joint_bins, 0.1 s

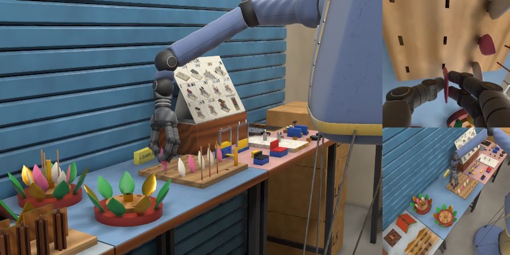R joints 95 62 -120 105 -52 17 -19, 659 -363 63, -8 42 -91, -87 42 27, 1, tips 0 -13 176, 15 11 178, -15 10 178. Torso joints 811. Base. Camera 274 1370 503, 16 -97 -19, -99 -16 -1

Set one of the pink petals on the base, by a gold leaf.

130 124 131 130 125 130 129 0 128 128 128 128 128 128 128 128 128 128 128 128 128
